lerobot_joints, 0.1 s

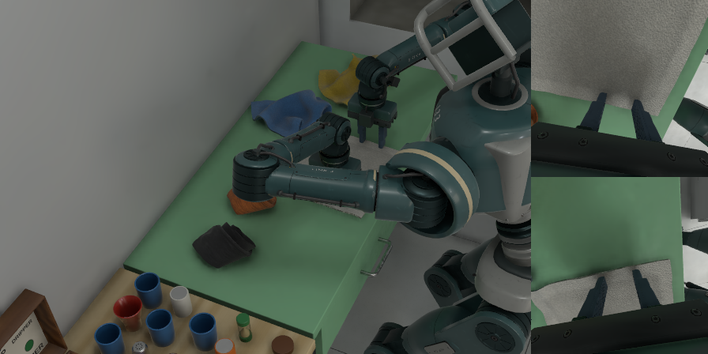R joints 76 38 -89 113 -103 88 -26, 397 -123 806, 0 -1 -100, -98 -18 0, 41. L joints 95 31 -112 120 85 -72 9, 352 92 806, 0 0 -100, -98 -18 0, 40. Torso joints 318. Base. Camera -479 1181 2174, 51 -52 -68, -77 -63 -8
{"right_j1.pos": 76.2, "right_j2.pos": 38.3, "right_j3.pos": -88.8, "right_j4.pos": 112.7, "right_j5.pos": -103.0, "right_j6.pos": 87.9, "right_j7.pos": -25.7, "right_grip.pos": 37, "left_j1.pos": 95.4, "left_j2.pos": 31.3, "left_j3.pos": -111.6, "left_j4.pos": 119.6, "left_j5.pos": 84.9, "left_j6.pos": -71.7, "left_j7.pos": 8.7, "left_grip.pos": 37, "t1.pos": 317.8, "forward.pos": 0.0, "left.pos": 0.0, "turn_left.pos": 0.0}

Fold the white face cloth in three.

{"right_j1.pos": 76.2, "right_j2.pos": 38.3, "right_j3.pos": -88.7, "right_j4.pos": 112.8, "right_j5.pos": -103.0, "right_j6.pos": 87.9, "right_j7.pos": -25.3, "right_grip.pos": 37, "left_j1.pos": 95.5, "left_j2.pos": 31.3, "left_j3.pos": -111.6, "left_j4.pos": 119.5, "left_j5.pos": 85.0, "left_j6.pos": -71.7, "left_j7.pos": 8.6, "left_grip.pos": 37, "t1.pos": 317.8, "forward.pos": 0.0, "left.pos": 0.1, "turn_left.pos": 0.0}
